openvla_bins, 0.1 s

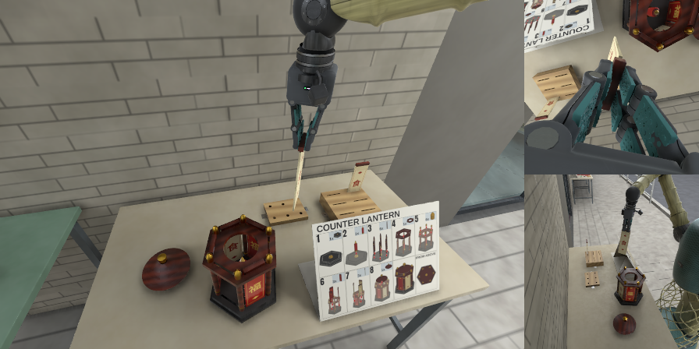R 91 -81 499, 1 74 67, -95 -20 23, 11. Base. Head -15 37. Camera 763, 0 -79 -61

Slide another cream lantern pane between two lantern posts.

117 134 118 127 121 122 0 128 128 128 128 128
